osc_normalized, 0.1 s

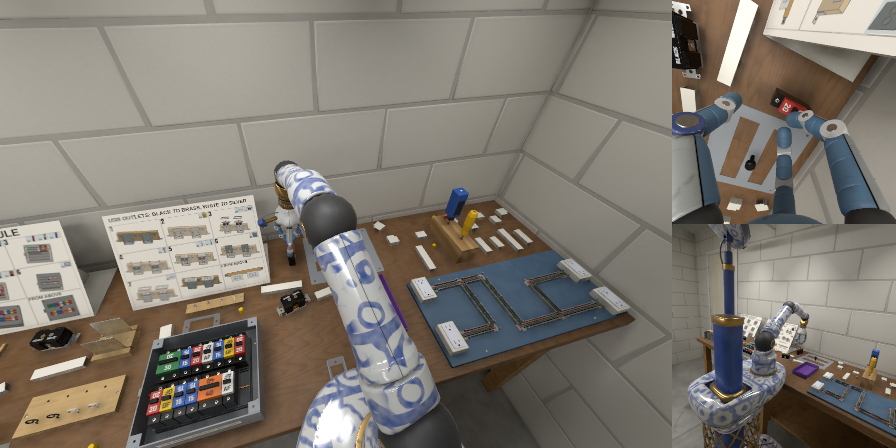R 654 130 1000, 1 10 -100, 100 -9 0, 40, tips 0 -60 147, 11 6 146, -10 6 146. Base. Camera 21 131 1624, 72 -18 -67, -25 -97 0

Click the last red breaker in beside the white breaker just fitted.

[0.091, -0.001, -0.038, 0.012, 0.001, 0.015, 0.44, 0.000, 0.000, 0.000, 0.000, 0.000, 0.000, 0.000, 0.000, 0.000, 0.000, 0.000, 0.000]
